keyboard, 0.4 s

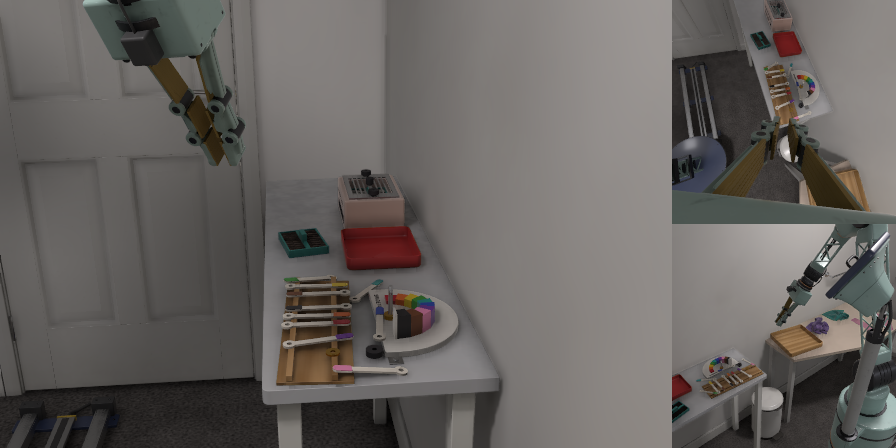R -151 250 970, 25 88 41, 93 -9 -37, 17. Base. Camera 649, -1 35 94, 100 2 0

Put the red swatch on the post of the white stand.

> d4 f29 w40 k3 e12 j4 x1
